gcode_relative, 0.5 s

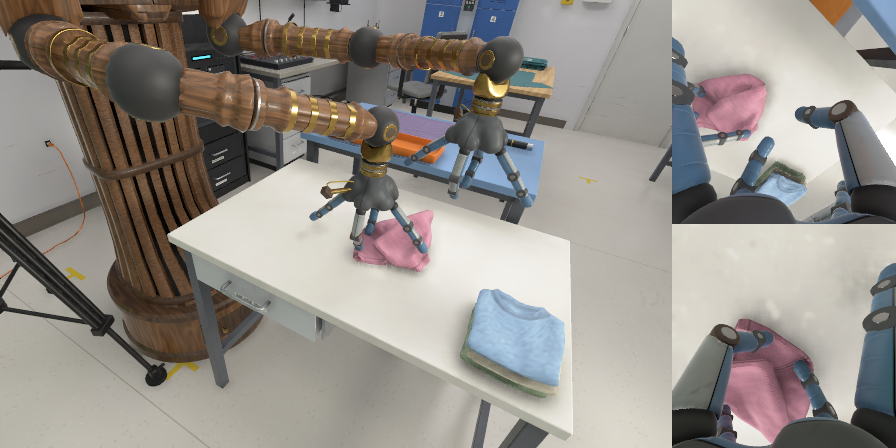R 744 68 719, 0 0 -100, -20 98 0, 50, tips 0 -35 179, 143 0 160, 0 34 179, -146 0 157. L 901 233 853, 0 0 -100, 4 100 0, 51, tips 0 35 179, 146 0 157, 0 -35 179, -146 0 157. Base. Camera 1063 -553 1231, -45 69 -57, 81 58 6

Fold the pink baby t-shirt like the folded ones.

T1 G91 G1 X0.3 Y0.5 Z-0.4 A0.1 B-0.1 C0.2 S41.4
T1 M100 (thumb) 0.0 4.3 -0.2
T1 M100 (middle) 0.1 -4.8 0.2
T2 G91 G1 X0.0 Y0.0 Z0.0 A0.0 B0.0 C0.0 S50.5
